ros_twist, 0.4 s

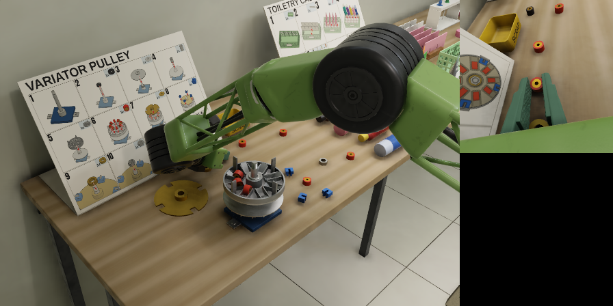R 1096 -110 809, 8 -83 -55, -100 -9 0, 19. Base. Camera 486 640 1495, 50 -64 -58, -79 -62 0

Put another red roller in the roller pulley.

twist: {linear: {x: -0.020, y: 0.008, z: 0.059}, angular: {x: 0.14, y: 0.02, z: 0.01}}
gripper: {position: 0.010}
cmd_vel: {linear: {x: 0.000, y: 0.000}, angular: {z: 0.000}}
